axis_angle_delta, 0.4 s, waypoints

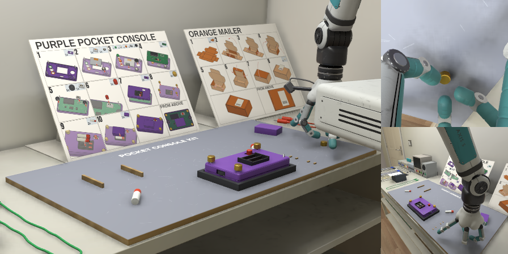R 509 -113 33, 0 1 -100, -23 -97 -1, 25, tips 0 -21 133, 110 -36 132, 12 16 133, -12 17 133, -113 -37 129. Base. Camera -617 859 424, 86 -45 -25, -46 -89 2

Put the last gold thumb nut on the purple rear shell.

position: 0.1 0.1 -2.2; rotation: -0.83 -0.35 0.43 0.2; gripper: 2.4; thumb: 0.0 0.0 0.0; index: 0.4 -0.1 -0.4; middle: 0.0 0.0 0.0; ring: 0.0 -0.1 0.0; little: 0.0 0.0 0.0
base: 0.0 0.0 0.0
